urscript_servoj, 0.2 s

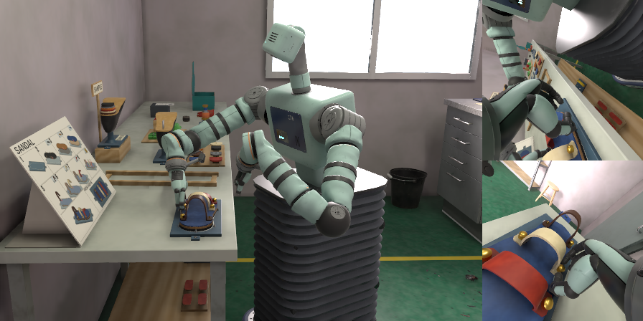R joints 69 27 -47 92 87 -82 28, 521 48 28, -9 4 -99, 46 89 -1, 12, tips 15 22 90, 15 57 92, 5 36 62. L joints 40 42 -20 135 115 -107 -16, 364 91 68, 30 -15 -94, 46 89 0, 11, tips 15 -23 90, 14 -56 92, 5 -37 62. Torso joints 166. Base. Camera 1001 1307 548, -45 -85 -27, -88 47 1
servoj([1.2032, 0.4785, -0.8236, 1.6092, 1.5192, -1.4256, 0.4823]) # right
rq_move(218) # right
set_thumb([0.015, 0.022, 0.090]) # right
set_index([0.015, 0.057, 0.092]) # right
set_middle([0.005, 0.036, 0.062]) # right
servoj([0.6951, 0.7251, -0.3517, 2.3633, 2.0142, -1.8762, -0.2860]) # left
rq_move(220) # left
set_thumb([0.015, -0.023, 0.090]) # left
set_index([0.014, -0.056, 0.092]) # left
set_middle([0.005, -0.037, 0.062]) # left
set_torso([0.166])
set_base([0.000, 0.000, 0.0000])

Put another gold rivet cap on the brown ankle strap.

servoj([1.2405, 0.4977, -0.8132, 1.6229, 1.5654, -1.4566, 0.5105]) # right
rq_move(217) # right
set_index([0.015, 0.057, 0.091]) # right
set_middle([0.005, 0.037, 0.062]) # right
servoj([0.7599, 0.7620, -0.3461, 2.3756, 2.0687, -1.8638, -0.2357]) # left
rq_move(219) # left
set_thumb([0.015, -0.022, 0.091]) # left
set_index([0.014, -0.056, 0.091]) # left
set_base([0.000, 0.000, 0.0001])
